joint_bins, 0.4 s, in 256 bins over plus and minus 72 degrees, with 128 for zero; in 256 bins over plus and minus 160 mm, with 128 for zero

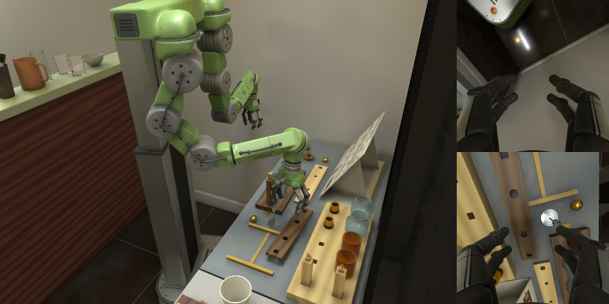R joints -13 -28 53 75 130 130 -4, 394 -134 80, -4 -6 -100, -87 50 1, 77, tips 19 -46 147, 18 47 147, -18 46 147, -18 -47 147. L joints 75 -7 15 98 130 134 8, 169 528 64, 0 0 -100, -68 74 0, 51, tips 19 34 146, 18 -34 146, -18 -34 146, -18 33 146. Torso joints 743. Base. Camera 410 -1109 878, -20 84 -51, 98 19 -6

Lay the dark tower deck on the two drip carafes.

134 139 114 118 139 107 122 156 128 128 128 128 128 128 128 128 128 128 128 128 128 128 128 128 128 128 128 104 128 128 128 128 128 128 128 128 128 128 128 128 128 128 128 128
